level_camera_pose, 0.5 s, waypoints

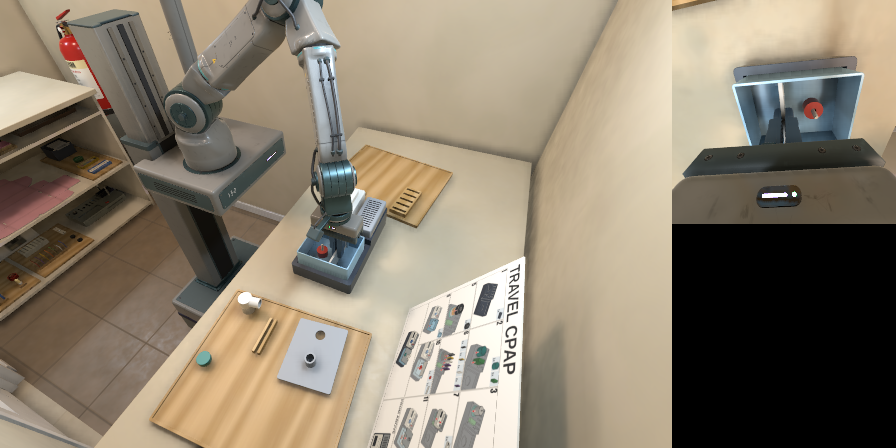R -10 617 518, 0 100 0, -91 0 42, 3. Base. Camera 679, -2 71 70, 100 2 0
R497654379500600500409500542003 B500500500

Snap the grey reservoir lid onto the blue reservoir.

R498651379500600501409500542014
